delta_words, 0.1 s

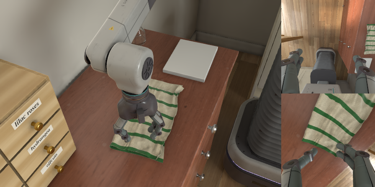R -25 574 417, 3 100 0, 97 -3 23, 48, tips 0 -37 146, 12 29 147, -12 29 147. L 399 276 345, 0 100 0, -89 0 45, 126, tips 0 75 145, 12 -74 147, -12 -74 147. Camera 634, -3 71 70, 100 4 0

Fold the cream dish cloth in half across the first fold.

R left 5 up 1 ccw 9 close 11t500507499i500496500m500496500 L right 0 tipaway 0
